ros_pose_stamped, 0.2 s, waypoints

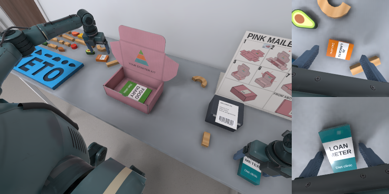R 366 -541 776, -1 0 -100, -11 -99 0, 86. L 625 339 824, 16 6 -99, 32 -95 -1, 100. Base. Camera 114 -257 1303, 53 29 -80, 46 -89 -1
right_pose: {position: {x: 0.3658, y: -0.5413, z: 0.7761}, orientation: {x: 0.998, y: -0.056, z: -0.005, w: 0.001}}
right_gripper: {position: 0.0860}
left_pose: {position: {x: 0.6249, y: 0.3392, z: 0.8244}, orientation: {x: -0.983, y: -0.162, z: -0.083, w: 0.017}}
left_gripper: {position: 0.0997}
base: {forward: 0.0000, left: 0.0000, turn_left: 0.000}

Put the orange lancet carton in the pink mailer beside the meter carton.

right_pose: {position: {x: 0.3655, y: -0.5413, z: 0.7744}, orientation: {x: 0.998, y: -0.056, z: -0.005, w: 0.001}}
left_pose: {position: {x: 0.6249, y: 0.3393, z: 0.8243}, orientation: {x: -0.983, y: -0.162, z: -0.083, w: 0.016}}
